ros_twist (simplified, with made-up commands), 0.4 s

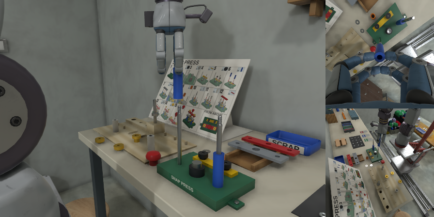R 650 100 1062, 0 0 -100, -61 -79 0, 16, tips 18 -16 131, 18 17 131, -18 6 131, -18 -4 131. Camera 325 -316 1104, 57 79 -22, 81 -59 -2

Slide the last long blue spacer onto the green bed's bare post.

twist: {linear: {x: 0.001, y: -0.004, z: -0.010}, angular: {x: 0.00, y: 0.00, z: 0.00}}
gripper: {position: 0.002}
thumb: {thumb_x: 0.000, thumb_y: 0.000, thumb_z: 0.000}
index: {index_x: 0.000, index_y: 0.000, index_z: 0.000}
middle: {middle_x: 0.000, middle_y: 0.000, middle_z: 0.000}
ring: {ring_x: 0.000, ring_y: 0.000, ring_z: 0.000}
